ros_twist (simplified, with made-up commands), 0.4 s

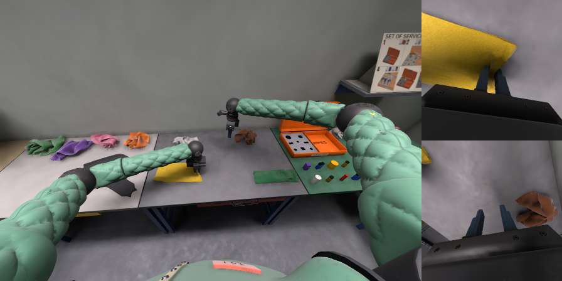R 827 -196 962, 0 0 -100, 94 -35 0, 35. L 660 35 813, 0 3 -100, -4 -100 -3, 15. Base. Head -5 44. Camera 147 -9 1581, 71 -6 -70, -9 -100 0

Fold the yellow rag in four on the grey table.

right_twist: {linear: {x: 0.000, y: 0.000, z: 0.000}, angular: {x: 0.00, y: 0.00, z: 0.00}}
right_gripper: {position: 0.035}
left_twist: {linear: {x: 0.000, y: 0.008, z: 0.000}, angular: {x: 0.01, y: 0.00, z: -0.01}}
left_gripper: {position: 0.008}
cmd_vel: {linear: {x: 0.000, y: 0.000}, angular: {z: 0.000}}
head: {pan: 0.00, tilt: 0.00}
